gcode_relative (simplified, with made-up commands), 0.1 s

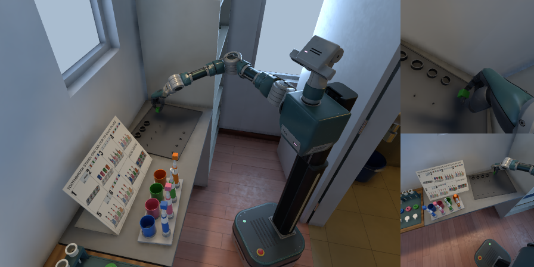R 559 -589 103, 6 -3 -100, 76 -65 6, 5, tips 15 32 124, 16 59 125, 7 44 64, -10 41 57, -22 41 52. Base. Camera 749 643 1002, -26 -70 -66, -94 33 2

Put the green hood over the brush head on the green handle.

G91 G1 X2.6 Y22.0 Z7.3 A-0.4 B-0.6 C3.7 S0.0
